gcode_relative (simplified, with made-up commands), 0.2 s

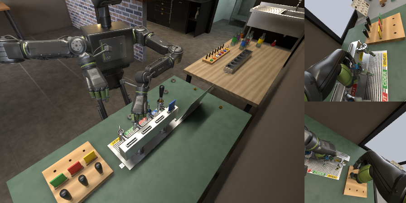R 480 -198 1138, 0 1 -100, 100 6 0, 8, tips 15 30 125, 15 64 125, 6 43 74, -9 40 66, -22 39 59. L 528 -76 969, 3 -5 -100, -77 64 -5, 5, tips 17 -32 106, 19 -60 108, 7 -45 63, -11 -42 56, -22 -42 51. Base. Camera 1001 -297 1590, -60 40 -69, 53 85 3

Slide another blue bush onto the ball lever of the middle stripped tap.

T1 G91 G1 X0.0 Y0.0 Z0.0 A0.0 B0.0 C0.0 S8.9
T2 G91 G1 X-0.6 Y0.5 Z-5.4 A0.0 B0.0 C0.0 S0.0
